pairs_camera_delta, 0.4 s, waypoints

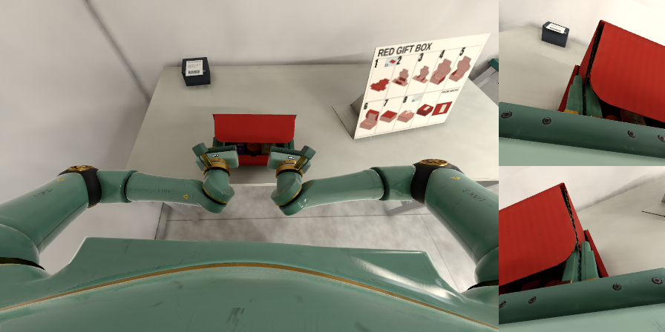R 121 -93 528, 11 -80 59, 99 16 3, 2. L -95 -99 529, -6 -80 59, 99 -11 -5, 2. Base. Camera 536, 0 -48 -88

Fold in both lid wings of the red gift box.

R: position x=+0 y=+0 z=+0 rotation rx=-0.5 ry=+0.1 rz=+0.0 grip=-2 | L: position x=-1 y=+2 z=+3 rotation rx=-0.4 ry=+0.1 rz=+0.0 grip=+62 | base forward=+0 left=+0 turn_left=+0.0
